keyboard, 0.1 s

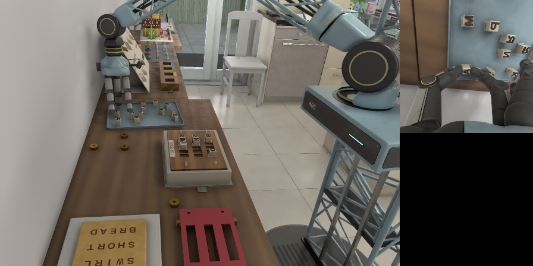R -282 508 1129, 4 99 -11, 32 -11 -94, 14, tips 0 -20 176, 30 117 163, 0 18 178, -30 119 162. Base. Camera 545, 3 48 87, 100 -7 0

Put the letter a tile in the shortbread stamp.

> d2 r12 s2 q1 x14 index 0 -2 1 ring 0 -2 2
